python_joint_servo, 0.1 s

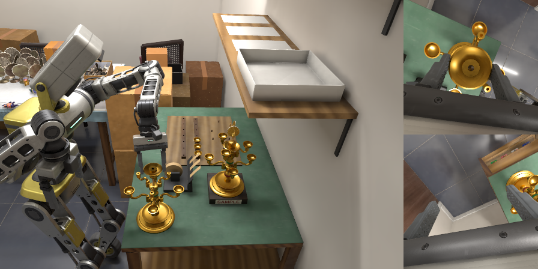R joints 156 73 -115 118 -54 115 -131, 280 -319 348, 0 0 -100, 0 100 0, 110. L joints 113 11 -96 90 -73 65 14, 442 -94 260, 18 -38 -91, -90 -44 0, 65. Torso joints 429. Base. Camera 735 -818 966, -14 80 -58, 98 21 5
right.servo_j([2.725, 1.277, -2.006, 2.063, -0.948, 2.009, -2.286])
right.gripper.move(0.110)
left.servo_j([1.978, 0.197, -1.679, 1.569, -1.274, 1.127, 0.253])
left.gripper.move(0.065)
torso.move(0.429)
base.move(0.000, 0.000, 0.000)

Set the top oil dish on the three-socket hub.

left.servo_j([1.973, 0.199, -1.684, 1.576, -1.283, 1.119, 0.258])
left.gripper.move(0.055)
